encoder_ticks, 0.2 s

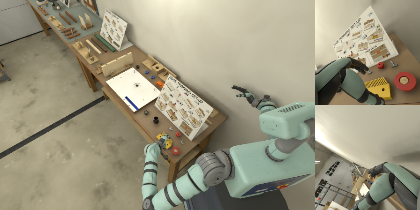R joints 11 15 -4 131 56 -56 109, 457 -108 364, 32 93 17, 93 -28 -25, 81, tips 13 -10 103, 18 89 104, 3 90 105. L joints -24 57 2 115 103 -44 -27, 318 345 95, 13 -27 -95, -82 52 -26, 70, tips 13 2 104, 18 -81 105, 4 -81 105. Torso joints 328. Base. Camera -175 492 1182, 60 -11 -80, -18 -98 0
2170,2215,2004,3539,2684,1408,3292,81,13,-10,103,18,89,104,3,90,105,1780,2702,2075,3360,3215,1545,1743,70,13,2,104,18,-81,105,4,-81,105,328,0,0,2048

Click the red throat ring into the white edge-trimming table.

2170,2215,2004,3539,2684,1409,3292,81,13,-10,103,18,89,104,3,90,105,1810,2729,2027,3381,3179,1510,1749,70,13,2,104,18,-80,105,3,-81,105,328,0,0,2048
